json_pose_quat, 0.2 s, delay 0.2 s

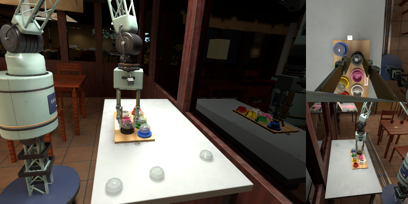R 554 -363 52, 0 0 -100, -99 15 0, 49. Base. Camera 482 -1079 385, 24 92 -31, 97 -23 7
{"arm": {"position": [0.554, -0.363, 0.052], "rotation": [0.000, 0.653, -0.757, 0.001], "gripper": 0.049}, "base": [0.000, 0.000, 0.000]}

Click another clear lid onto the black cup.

{"arm": {"position": [0.554, -0.363, 0.041], "rotation": [-0.001, 0.653, -0.757, 0.000], "gripper": 0.039}}
